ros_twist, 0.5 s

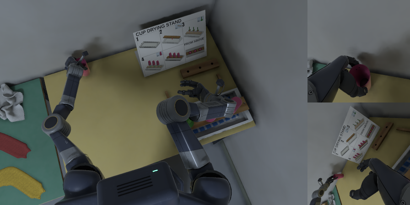R 531 -130 1102, 11 98 -17, 75 -20 -63, 68, tips 15 5 125, 24 88 126, 6 88 125, -10 40 66, -21 39 60. L 720 440 910, 30 -19 -94, -55 -84 0, 63, tips 15 -7 124, 24 -85 125, 6 -85 125, -10 -40 64, -21 -40 58. Base. Camera 105 -23 2173, 31 2 -95, 5 -100 0

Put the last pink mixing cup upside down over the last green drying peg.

right_twist: {linear: {x: -0.006, y: 0.002, z: 0.001}, angular: {x: 0.00, y: 0.00, z: -0.02}}
right_gripper: {position: 0.069}
right_thumb: {thumb_x: 0.000, thumb_y: 0.000, thumb_z: 0.000}
right_index: {index_x: 0.000, index_y: 0.000, index_z: 0.000}
right_middle: {middle_x: 0.000, middle_y: 0.000, middle_z: 0.000}
right_ring: {ring_x: 0.000, ring_y: 0.000, ring_z: 0.000}
right_little: {little_x: 0.000, little_y: 0.000, little_z: 0.000}
left_twist: {linear: {x: -0.009, y: -0.027, z: 0.152}, angular: {x: -0.09, y: 0.05, z: 0.04}}
left_gripper: {position: 0.047}
left_thumb: {thumb_x: 0.000, thumb_y: -0.008, thumb_z: -0.003}
left_index: {index_x: -0.001, index_y: 0.006, index_z: -0.002}
left_middle: {middle_x: -0.001, middle_y: 0.008, middle_z: -0.003}
left_ring: {ring_x: 0.000, ring_y: 0.000, ring_z: -0.009}
left_little: {little_x: 0.001, little_y: 0.001, little_z: -0.006}
cmd_vel: {linear: {x: 0.000, y: 0.000}, angular: {z: 0.000}}
